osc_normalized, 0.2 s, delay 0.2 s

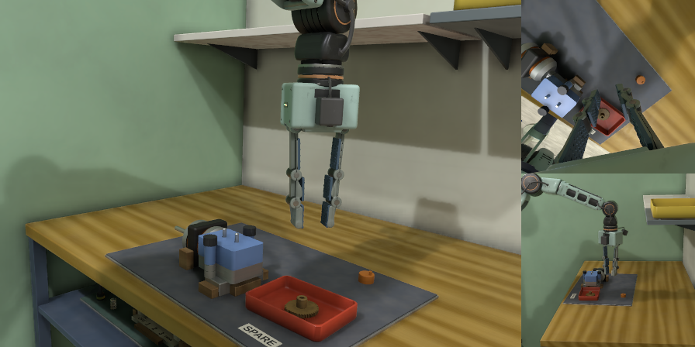R 598 96 111, -1 -1 -100, 86 -51 0, 34. Base. Camera 95 -313 288, 68 71 -19, 72 -69 3

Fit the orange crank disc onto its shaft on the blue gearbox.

[0.121, -0.134, -0.126, 0.000, 0.001, 0.221, 0.51, 0.000, 0.000, 0.000]
